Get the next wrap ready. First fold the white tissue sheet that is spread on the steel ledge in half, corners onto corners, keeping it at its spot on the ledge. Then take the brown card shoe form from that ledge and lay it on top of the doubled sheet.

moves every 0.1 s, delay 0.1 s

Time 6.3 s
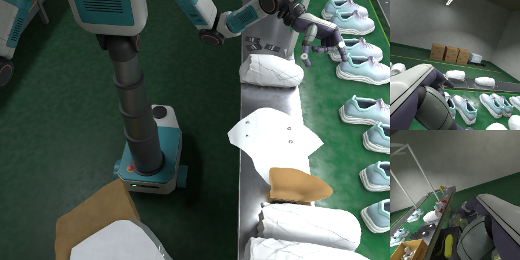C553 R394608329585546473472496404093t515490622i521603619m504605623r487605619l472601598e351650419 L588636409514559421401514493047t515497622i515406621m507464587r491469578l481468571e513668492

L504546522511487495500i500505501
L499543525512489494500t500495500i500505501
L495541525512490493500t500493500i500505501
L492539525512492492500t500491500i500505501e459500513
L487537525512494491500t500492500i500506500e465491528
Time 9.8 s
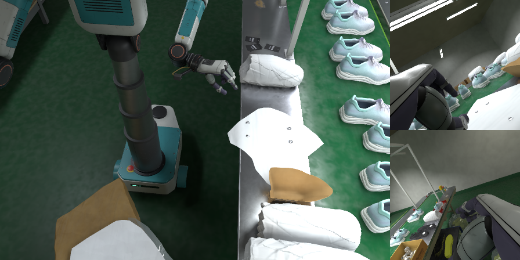C553 R394608329585546473472496404093t515490622i521603619m504605623r487605619l472601598e351650419 L531695443561570463433570524018t515478622i515427623m507464587r491469579l482467570e509637533

L493529487498505493500
L490539483497507490500
L488545481496509488500
L488547480496509488500e498538462
L490545480497508489500e504535456
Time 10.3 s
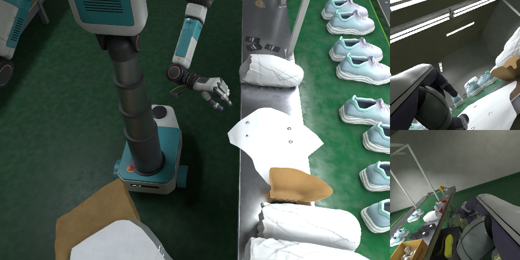C553 R394608329585546473472496404093t515490622i521603619m504605623r487605619l472601598e351650419 L526714435567556452450582527018t515478622i515427623m507464587r491469579l482467570e506655518

L495542480498507490500e501532456
L502532483498506492500
L510519486499504495500
L517508488
L522503489
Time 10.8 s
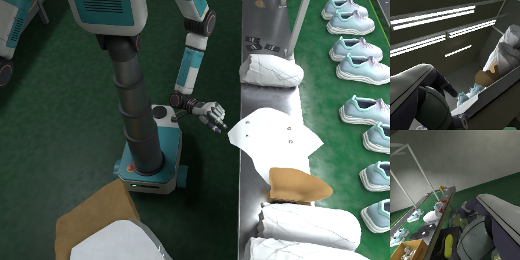C553 R394608329585546473472496404093t515490622i521603619m504605623r487605619l472601598e351650419 L526730425569543442466590527018t515478622i515427623m507464587r491469579l482467570e506666502

L521501491
L516500493
L509500496
hold
hold
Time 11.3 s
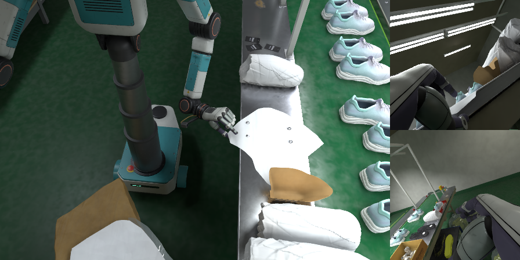C553 R394608329585546473472496404093t515490622i521603619m504605623r487605619l472601598e351650419 L535731420569544442466590528018t515478622i515427623m507464587r491469579l482467570e510666499

L499498501t500499500i500499500
L499496502t500496500i500503500
L498496502t500492500i500506500
L498496502t500490500i501509499
L498496502t500497500i500502500r500500499
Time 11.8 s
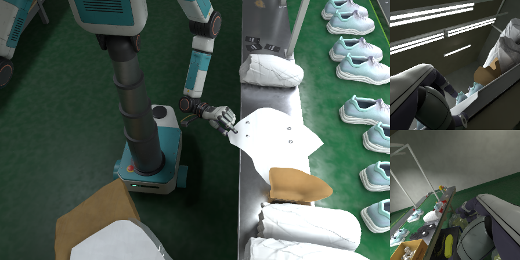C553 R394608329585546473472496404093t515490622i521603619m504605623r487605619l472601598e351650419 L535730421569544442466590528010t515473622i515431623m507464587r491469579l482467570e510666500

L499496502t501494498i501506499m500501498r500501497l501501499
L498496501t500499500i500499500m499500500r500500499l500500501
L498496501t500498501i500502500l500500501
Lt499499501i499499500m500499501
L500499501i500501500
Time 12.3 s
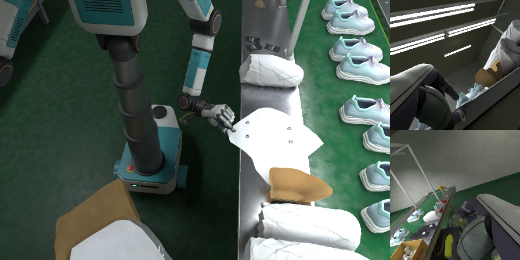C553 R394608329585546473472496404093t515490622i521603619m504605623r487605619l472601598e351650419 L534728422569544442466590528004t516468622i516435622m506464586r492469578l482468570e511665502

Lt500498500i501503500
Lt500495500i501504500
Li500504499
Lt500495500i500505499
Lt500495500
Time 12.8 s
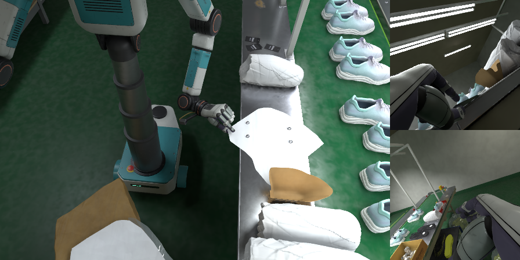C553 R394608329585546473472496404093t515490622i521603619m504605623r487605619l472601598e351650419 L534728422569544442466590528000t515462622i516440622m506463587r492469578l482468570e511665502

Lt500495500i500497501
Lt500495499i500499500
Li501503499
Li500503499
Li499495501
hold
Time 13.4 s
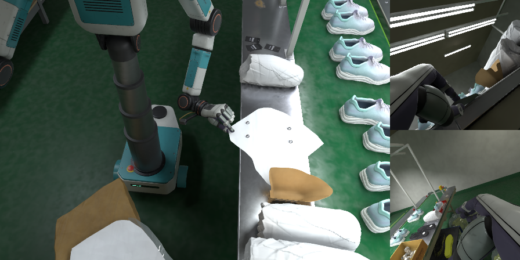C553 R394608329585546473472496404093t515490622i521603619m504605623r487605619l472601598e351650419 L534728422569544442466590528000t516459622i517443621m506463587r492469578l482468570e511665502

Lt499497500
Li500501500
Li500504499
Li501504499
Li501503500
Li499496501
hold
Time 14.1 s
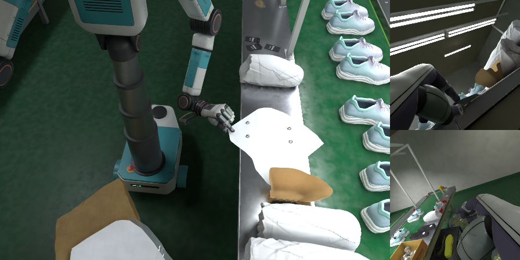C553 R394608329585546473472496404093t515490622i521603619m504605623r487605619l472601598e351650419 L534728422569544442466590528000t515460623i516440622m506462587r492469578l482468570e511665502

Li499500500
Li501504499
hold
Li501503499
Li499495501
Li499494501
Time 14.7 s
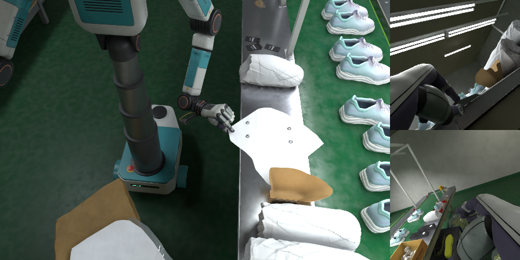C553 R394608329585546473472496404093t515490622i521603619m504605623r487605619l472601598e351650419 L534728422569544442466590528000t515460623i517442621m506462587r492469578l482468570e511665502

Li499495501
Li500499500
Li500499500
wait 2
Li500499500
hold
Li500499501
Li499499501
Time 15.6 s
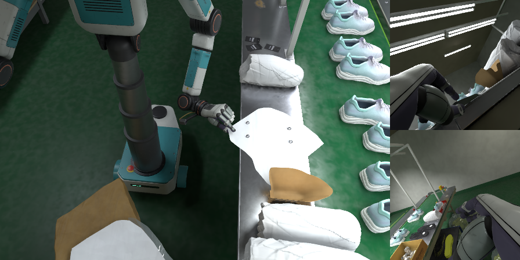C553 R394608329585546473472496404093t515490622i521603619m504605623r487605619l472601598e351650419 L534728422569544442466590528000t515460623i516435622m506462587r492469578l482468570e511665502

Lt500493497i500499500m500502498r500500499l501500500
Lt500496499i500499500m500501500r499500500
Li500503500m500501500r499500500
Li500501500
Lt499497499i500502500
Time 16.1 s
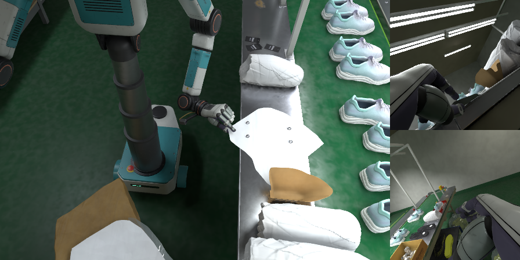C553 R394608329585546473472496404093t515490622i521603619m504605623r487605619l472601598e351650419 L534728422569544442466590528000t516459623i515435623m506463587r491469578l482468570e511665502

Li500503500r501500500
Li500505499
Li501505499
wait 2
Li499496501
Li499495501
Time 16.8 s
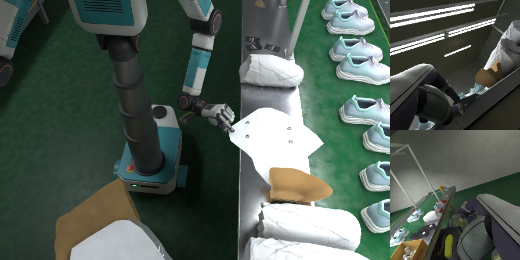C553 R394608329585546473472496404093t515490622i521603619m504605623r487605619l472601598e351650419 L534728422569544442466590528000t516459623i516440622m506463587r492468579l482468570e511665502

Li499497501
Li500502500
Li500504499
Li501505499
hold
Li499496501
Li499498501
Li500502500
hold
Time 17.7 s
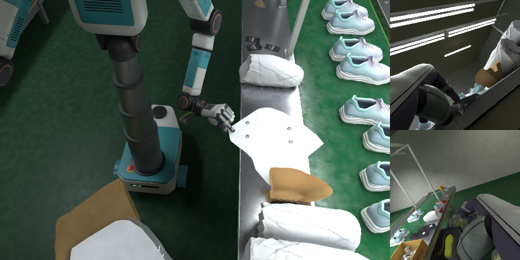C553 R394608329585546473472496404093t515490622i521603619m504605623r487605619l472601598e351650419 L534728422569544442466590528000t516459623i516439622m506463587r492468579l482468570e511665502

Li501504499
Li501504499
hold
Lt499494499i500501500
Lt499493499i500501500
Li500502499
Lt499493498i500504499
Li500503499
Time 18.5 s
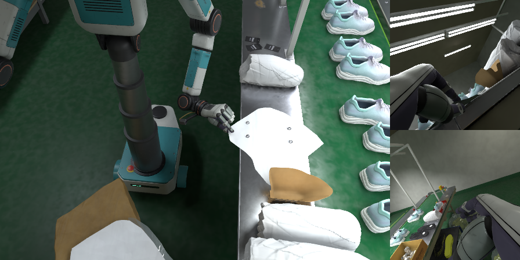C553 R394608329585546473472496404093t515490622i521603619m504605623r487605619l472601598e351650419 L534728422569544442466590528000t516459624i517446621m506462588r492468579l482468570e511665502

Li500501500
Li500503499
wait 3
Lt499495498i500502500
hold
hold
Li501504499
Lt500495498i501504499
Li501504499
Lt501485494i502510497m500502498r500501498l500500499
Lt502474487i503519491m500502496r500501496l501501497
Lt504465481i505528485m500502496l501501496
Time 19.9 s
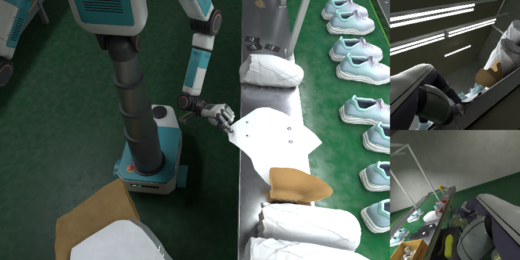C553 R394608329585546473472496404093t515490622i521603619m504605623r487605619l472601598e351650419 L534728422569544442466590528000t516460624i518448620m506463587r492469578l482468569e511665502

Lm500502496r500501496l502501496
Lm500502496r500501496l502500496
Lm501502496r500501496l501500496
Lm501502496r500501496l501501496
Lm500502496r500501496l500501496
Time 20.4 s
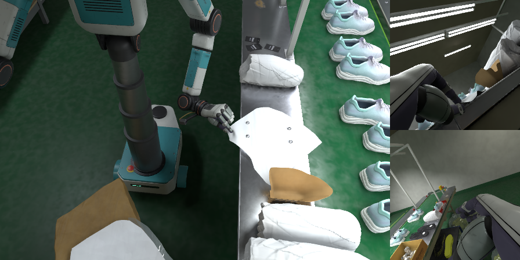C553 R394608329585546473472496404093t515490622i521603619m504605623r487605619l472601598e351650419 L534728422569544442466590528000t516460624i517448620m506464583r492470571l484469562e511665502

Lm500502496r500501496
Lm500502496r500501496l500500498
Lm500501496r500501496l500499498
Lm500501496r500500496
L501498500499498502500m501501496
L501496499497496504500m501501496r500500497
L502493498495494507500m500501496r500500497l501500500
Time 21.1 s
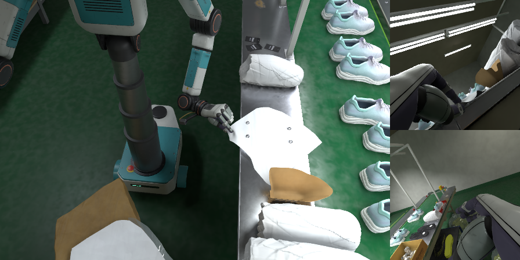C553 R394608329585546473472496404093t515490622i521603619m504605623r487605619l472601598e351650419 L534728422569544443465590527000t516460624i517448620m506465579r492472565l483469557e511665502

L503491498493492510500m500501496
L503490498492490511500m500501496
L503489497492490511500m500501496
L504489497493490511500m500501496
L504490498493490510500
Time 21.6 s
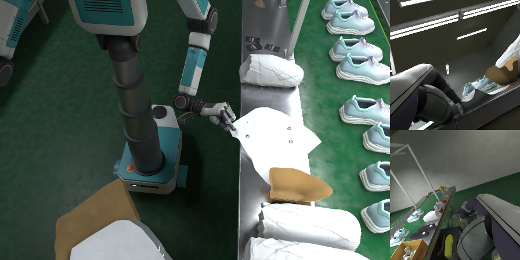C553 R394608329585546473472496404093t515490622i521603619m504605623r487605619l472601598e351650419 L536723420569551448445583507000t515460624i517448620m506466574r493472564l483469556e507665504

L504491498492490510500m501501497
L504491498492491510500r499499499e496501500
L504491498492491510500e503500497
L505491498492490510500m500501498e503501497
L505491498492489510500l500500501e497503497
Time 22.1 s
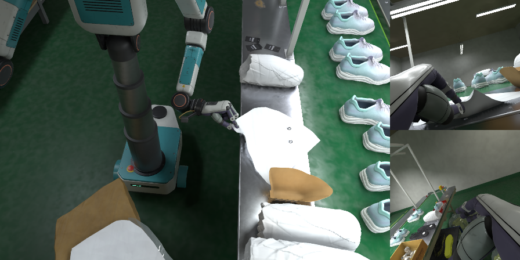C553 R394608329585546473472496404093t515490622i521603619m504605623r487605619l472601598e351650419 L538718419567557453430570485000t515460624i517448620m507467572r492471564l483469556e505665504

L506491499492488509500e498503497
L507492499491488509500e503502494
L508493499491489509500e502502494
L508493500492489509500e496503496
L507493501492488508500e492504497
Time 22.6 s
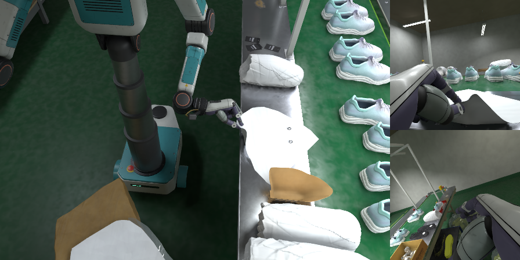C553 R394608329585546473472496404093t515490622i521603619m504605623r487605619l472601598e351650419 L541714419566561457425554461000t515460624i517448620m507467571r492471564l483469557e505666502

L508493502491488508500
L510493502491488508500
L511493503491488508500
L511493504491488507500
L511493505491488507500
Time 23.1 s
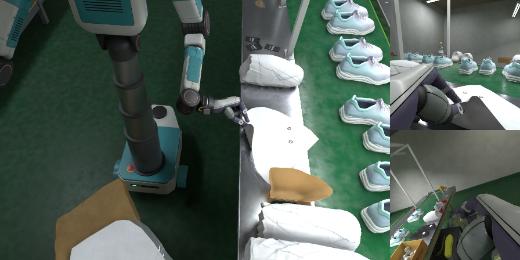C553 R394608329585546473472496404093t515490622i521603619m504605623r487605619l472601598e351650419 L547710420565566462431531435000t515460624i517448620m507467571r492471564l483469557e500669500

L511493506492488507500
L512494507492488506500
L513494507491488506500e497502497
L514494508491489506500e499502497
L514495508492489506500e498502497
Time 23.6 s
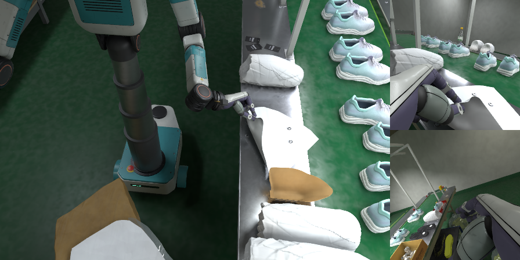C553 R394608329585546473472496404093t515490622i521603619m504605623r487605619l472601598e351650419 L553707424565568465445511417000t515460624i517448620m507467571r492471564l483469557e497670499

L516496510492488506500
L520497513491487506500
L525500517491487507500
L530503520490488507500
L531509522491489507500e506498503
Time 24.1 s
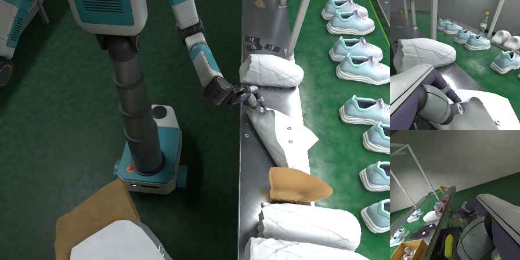C553 R394608329585546473472496404093t515490622i521603619m504605623r487605619l472601598e351650419 L565706431564571469465490407000t515460624i517448620m507467571r492471564l483469557e496671497

L530515524493490506500e507497503
L526520524495493504500e504497505
L520524524496495502500e496499505
L508523526497497501500e487499508
L494519527e482496514
